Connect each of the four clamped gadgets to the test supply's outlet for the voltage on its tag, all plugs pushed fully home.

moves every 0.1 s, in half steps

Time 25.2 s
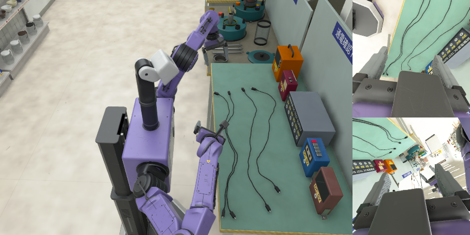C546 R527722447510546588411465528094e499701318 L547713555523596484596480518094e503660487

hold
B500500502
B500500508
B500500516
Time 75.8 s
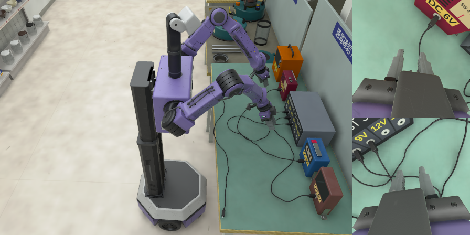C546 R619782500546587481459502409032e547680470 L628782592538591518544499410032e550674603

R416508384500550504500 L431506506500438500500
R416508384501550502500 L430506504500440500500
R417508386501552502500e461462490 L430506504499440503500
R415508386501552502500e463468485 L430508504499440503500
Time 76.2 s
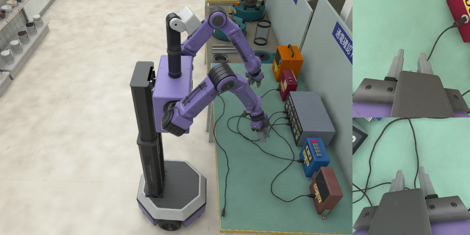C546 R605783480537588469434502425032e539672469 L615783593529591530574499433032e547669588

R415508386501552502500e469472483 L430508504498440501500
R415508386501550502500e470474485 L431508501500442500500
R415508386501550502500e471478484 L428506500498442501500
R414508389501550502500e474482480 L428508500499442503500
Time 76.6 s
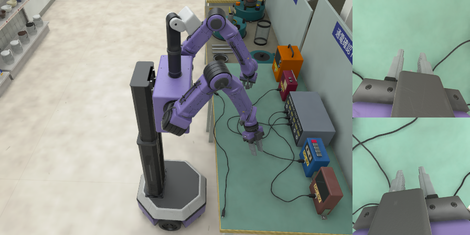C546 R590785459526588460414502449032e533667466 L602784593516591537593498464032e544667579

R414508389499550503500e475484478 L428508500499440503500
R414508389499550503500e479486476 L428508500499440503500
R414508389501550502500e482490473 L430508499498440501500
R414508389501550502500e485492469 L428508500498442501500
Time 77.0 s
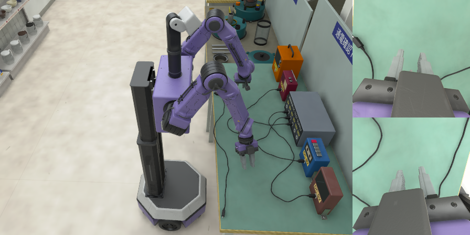C546 R575786439512589455403501477032e529664461 L590786593501592540600499501032e542666574

R414508389501550502500e488494466 L428508498500442500500
R414508391501550502500e491496463 L428508498499440503500
R414506391501550502500e489498459 L429506497499440503500
R414506391501548502500e489500455 L429508497498442501500
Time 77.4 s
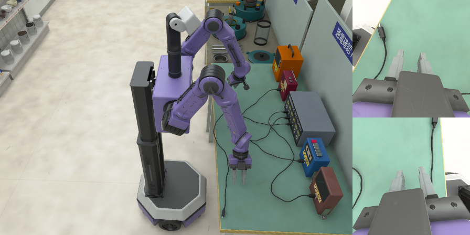C546 R560788420497589455400501507032e527663454 L577787592486592537593499537032e541665572

R413508392499542503500e489502453 L427508496498444501500
R418508398498532501500e492504462 L426508495500452500500
R429506411498520501500e501506482 L429506496501462502500
R449502431498512501500e506504493 L440506497501476502500e483494481
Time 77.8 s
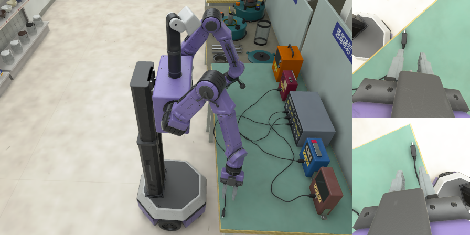C546 R547789402489589457403500525032e525663447 L564788591476592532579499561032e538664571

R466500451 L456506499e485496480
R482500473 L474504500498496501500e488498483
R493500488 Le495498493
hold
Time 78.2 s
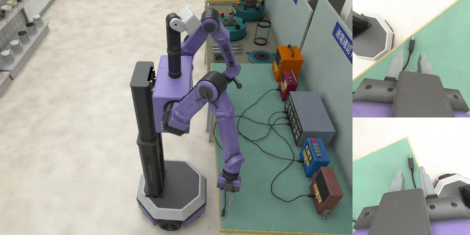C546 R544789398488589456404500527032e526664446 L559789591475592530577500564032e536663568

hold
hold
R499506498 L501504502
R498512494 L497512503
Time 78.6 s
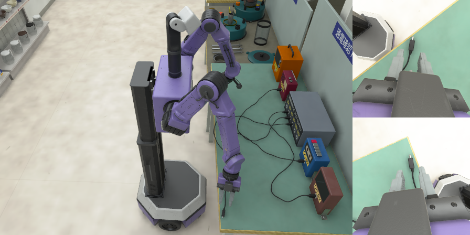C546 R544790397488589456404500527032e526664446 L559789591475592530577500564032e536663568

R498522490 L494522507500498500500
R496530486500502500500 L492532512500496500500
R496538484 L491538515
R495542483 L491542515500496500500
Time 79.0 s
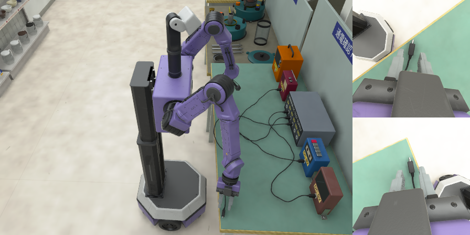C546 R543795395487589456404500528032e533668447 L558795593474592529576500565032e541666567

R495538483 L490538513
R494530485 L491530510
R496518491e518518497 L494520507
R498510494e508510494 L495514504
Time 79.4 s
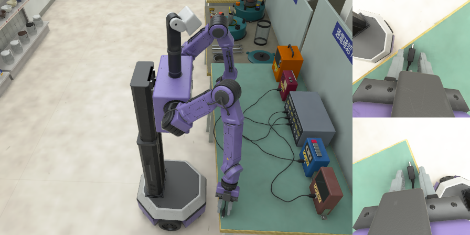C546 R542800392487589456404500528032e540674447 L557801595474592529575500566032e546670567

Re502504495
R499502498
hold
hold
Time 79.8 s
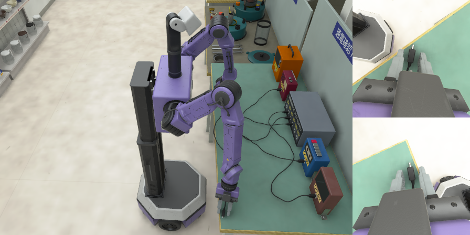C546 R542801392487589456404500527032e540674447 L556801595474592529575500566032e547671567

hold
R500500500500502500468 L500500500500500500468
hold
hold
hold
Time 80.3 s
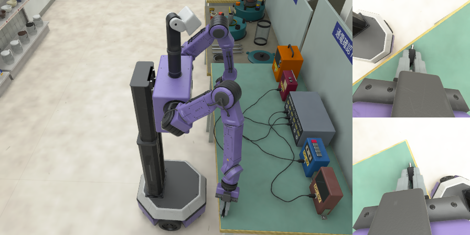C546 R542801392487589456404500528012e540674446 L556801595474592529575500566012e547671567

hold
hold
R506490508 L506488504
R513480516500498500500 L515476509500502500500
R526460530500496500500 L529456518500510500500e472474521
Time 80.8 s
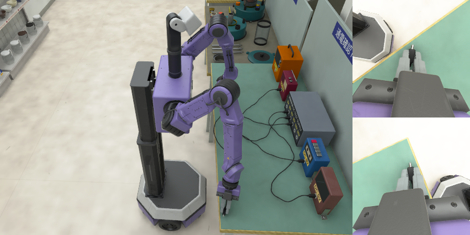C546 R544799394487589456404500528012e538672446 L558799596474592529576500565012e546670567

R538446543500492500500 L544444527500520500500e465470526
R556438561502480499500 L558440534500536500500e465472526
R570442577502468499500 L567448539502548499500e473478524
R581456587500458500500 L573462543502558499500
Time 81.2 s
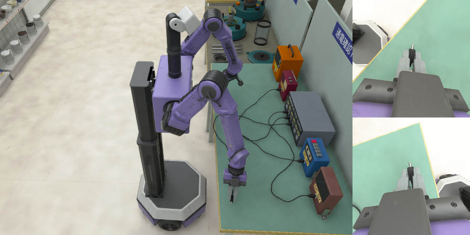C546 R554788405494589455401500514012e527664448 L568789602482592534588500547012e540665572

R584472590500454500500 L575474544502562499500
R586486594500450500500e500494535 L575486544500562500500
R585496597502448499500e506500530 L575494544500562500500
R585500597502448499500e514504527 L574498542500562500500
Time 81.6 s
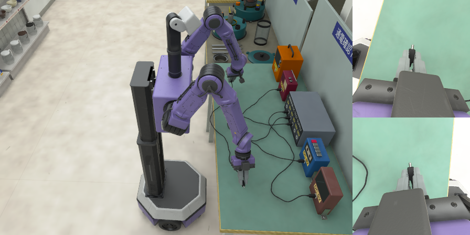C546 R568786422507589455401500484012e526662455 L582786610496592539600500510012e540664578

R585502597502448499500e517508525 L577500543502562499500
R585502598500448500500e520510522 L576502541502562499500
R585502598500448500500e520512517 L576502541500564500500
R584502599502448499500e523514514 L576500541500564500500
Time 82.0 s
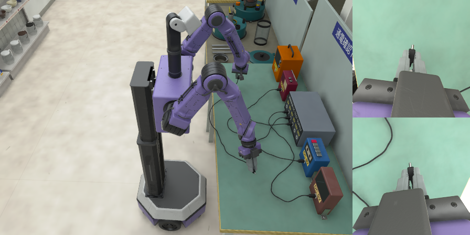C546 R583786440521589459411499454012e529664459 L595786618511592538596501471012e543666586

R584502599502448499500e525516509 L574500542499562498500
R584502599502448499500e528518505 L574502540499562498500
R584502599502448499500e532522504 L574502540499562498500
R584502601502448499500e533526501 L576502540500562500500
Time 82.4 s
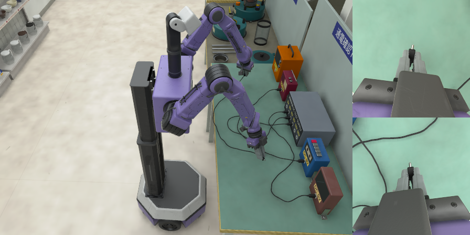C546 R598786458532589468430500428012e534667461 L608787625524592530578500437012e544669600

R582502602501448497500e536528498 L575500538500562500500
R582500602501448497500e538534492 L573500539500562500500
R582500602502448499500e542538491 L572500537501564497500
R582500600500448500500e544544490 L572502537501564497500
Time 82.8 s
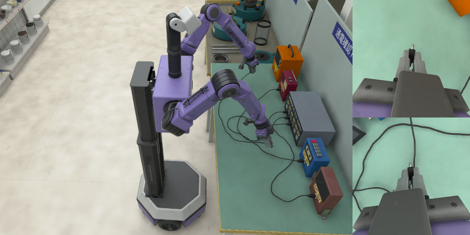C546 R612786477541589480456500410012e541673460 L622787632534592519548500412012e542677621

R582502600500448500500e547548489 L572502537499564498500
R584502601501450497500e550556490 L572502537500562500500
R586506600502454499500 L575504538500560500500
R596512592502462499500 L587512537502556499500
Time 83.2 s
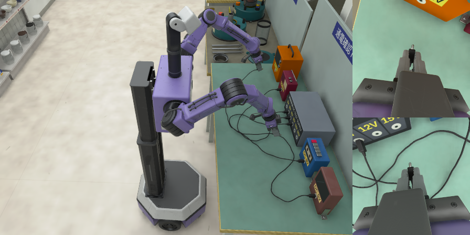C546 R626786495545589493485500401012e549682459 L635787639538592505512500401012e540694638

R600522577502474499500 L596518537501548497500
R589528551501484497500 L589524525499532498500
R568528527 L571524513
R543520508 L546518500
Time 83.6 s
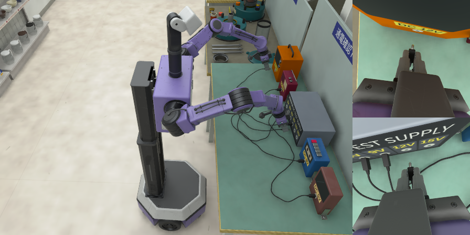C546 R641791505546589497494500400012e558696463 L649792644538592497494500400012e549709637

R523512499 L525510494
hold
hold
hold
